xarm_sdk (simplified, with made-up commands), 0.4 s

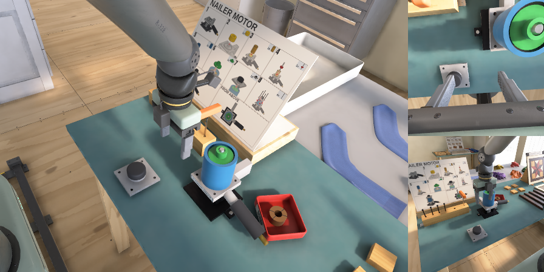R 465 27 992, 0 0 -100, 0 -100 0, 72. Camera 200 -342 1474, 49 51 -71, 78 -62 9
arm.set_servo_cartesian([465.4, 27.1, 991.7, -179.9, -0.2, 0.0])
arm.set_gripper_position(554)

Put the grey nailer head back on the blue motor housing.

arm.set_servo_cartesian([416.9, 83.4, 934.0, -179.8, -0.2, 0.0])
